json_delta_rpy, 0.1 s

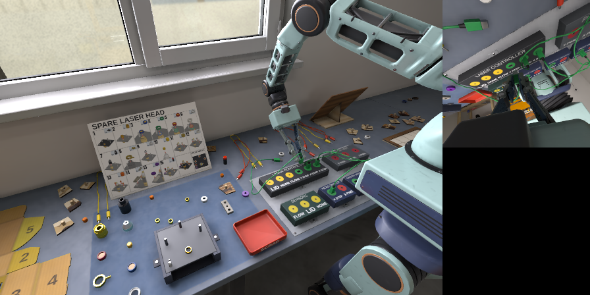R 366 82 91, -69 0 -72, -15 -98 15, 13. Base. Camera -118 592 587, 76 -32 -57, -41 -91 -4

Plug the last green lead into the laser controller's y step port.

{"arm": {"position": {"x": -0.8, "y": 1.3, "z": -4.3}, "rotation": {"roll": 1.9, "pitch": 0.5, "yaw": 2.1}, "grip": 0.00}}
